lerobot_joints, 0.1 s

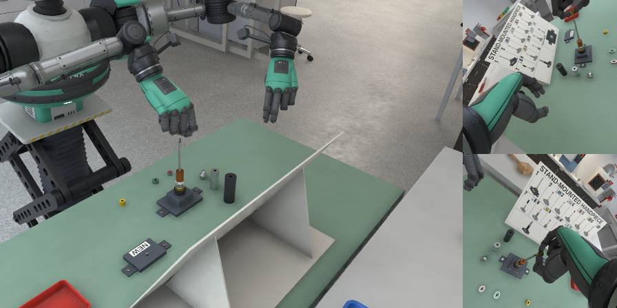R joints 105 29 -81 110 -118 90 -100, 501 9 189, 3 6 -100, 100 0 3, 1, tips 18 34 106, 18 58 108, 6 44 66, -10 42 59, -21 40 53. L joints 118 63 -102 88 118 -63 -34, 564 264 174, 1 -1 -100, -58 82 -1, 28, tips 15 -25 124, 24 -69 126, 7 -68 125, -10 -40 66, -21 -39 59. Torso joints 221. Base. Camera 1066 -528 656, -51 66 -55, 76 64 6
{"right_j1.pos": 105.2, "right_j2.pos": 28.6, "right_j3.pos": -81.0, "right_j4.pos": 110.2, "right_j5.pos": -118.2, "right_j6.pos": 90.0, "right_j7.pos": -99.6, "right_grip.pos": 1, "right_thumb_x.pos": 17.5, "right_thumb_y.pos": 34.3, "right_thumb_z.pos": 105.7, "right_index_x.pos": 18.3, "right_index_y.pos": 57.6, "right_index_z.pos": 108.0, "right_middle_x.pos": 6.2, "right_middle_y.pos": 43.8, "right_middle_z.pos": 66.4, "right_ring_x.pos": -9.6, "right_ring_y.pos": 41.6, "right_ring_z.pos": 59.2, "right_little_x.pos": -21.4, "right_little_y.pos": 40.4, "right_little_z.pos": 53.5, "left_j1.pos": 118.0, "left_j2.pos": 62.8, "left_j3.pos": -102.1, "left_j4.pos": 88.0, "left_j5.pos": 118.4, "left_j6.pos": -63.2, "left_j7.pos": -33.9, "left_grip.pos": 29, "left_thumb_x.pos": 15.1, "left_thumb_y.pos": -25.4, "left_thumb_z.pos": 124.2, "left_index_x.pos": 24.0, "left_index_y.pos": -68.7, "left_index_z.pos": 125.6, "left_middle_x.pos": 6.7, "left_middle_y.pos": -68.0, "left_middle_z.pos": 125.1, "left_ring_x.pos": -9.9, "left_ring_y.pos": -39.7, "left_ring_z.pos": 65.7, "left_little_x.pos": -21.4, "left_little_y.pos": -38.8, "left_little_z.pos": 59.4, "t1.pos": 220.8, "forward.pos": 0.0, "left.pos": 0.0, "turn_left.pos": 0.0}

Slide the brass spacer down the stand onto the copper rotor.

{"right_j1.pos": 104.6, "right_j2.pos": 28.4, "right_j3.pos": -81.7, "right_j4.pos": 110.4, "right_j5.pos": -119.3, "right_j6.pos": 89.4, "right_j7.pos": -98.8, "right_grip.pos": 0, "right_thumb_x.pos": 17.5, "right_thumb_y.pos": 35.7, "right_thumb_z.pos": 104.8, "right_index_x.pos": 18.6, "right_index_y.pos": 54.6, "right_index_z.pos": 106.7, "right_middle_x.pos": 6.1, "right_middle_y.pos": 43.8, "right_middle_z.pos": 66.9, "right_ring_x.pos": -9.7, "right_ring_y.pos": 41.0, "right_ring_z.pos": 59.7, "right_little_x.pos": -21.2, "right_little_y.pos": 40.4, "right_little_z.pos": 53.4, "left_j1.pos": 118.0, "left_j2.pos": 62.9, "left_j3.pos": -102.1, "left_j4.pos": 88.1, "left_j5.pos": 118.4, "left_j6.pos": -63.2, "left_j7.pos": -33.9, "left_grip.pos": 29, "left_thumb_x.pos": 14.8, "left_thumb_y.pos": -26.2, "left_thumb_z.pos": 124.3, "left_index_x.pos": 23.9, "left_index_y.pos": -68.8, "left_index_z.pos": 125.3, "left_middle_x.pos": 6.7, "left_middle_y.pos": -67.9, "left_middle_z.pos": 125.1, "left_ring_x.pos": -9.9, "left_ring_y.pos": -39.7, "left_ring_z.pos": 65.3, "left_little_x.pos": -20.9, "left_little_y.pos": -38.9, "left_little_z.pos": 58.8, "t1.pos": 220.8, "forward.pos": 0.0, "left.pos": -0.1, "turn_left.pos": 0.0}
